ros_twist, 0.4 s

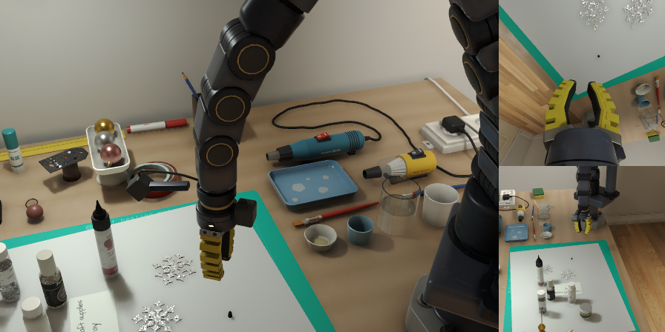R 304 186 926, 1 0 -100, 20 -98 0, 20. Camera 35 642 1440, 36 -73 -58, -89 -45 0

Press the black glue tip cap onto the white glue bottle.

twist: {linear: {x: 0.036, y: -0.103, z: -0.201}, angular: {x: 0.01, y: 0.00, z: 0.14}}
gripper: {position: 0.018}
